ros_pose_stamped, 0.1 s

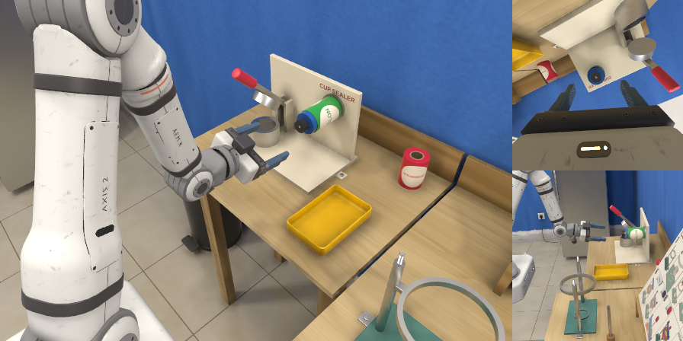R 553 199 160, 97 10 -22, -2 94 35, 85. Base. Camera 101 -325 697, 46 59 -67, 75 -66 -6
pose: {position: {x: 0.5532, y: 0.1993, z: 0.1603}, orientation: {x: 0.102, y: 0.776, z: 0.145, w: 0.606}}
gripper: {position: 0.0850}
base: {forward: 0.0000, left: 0.0000, turn_left: 0.000}

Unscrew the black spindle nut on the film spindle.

pose: {position: {x: 0.5836, y: 0.1992, z: 0.1491}, orientation: {x: 0.104, y: 0.720, z: 0.113, w: 0.677}}
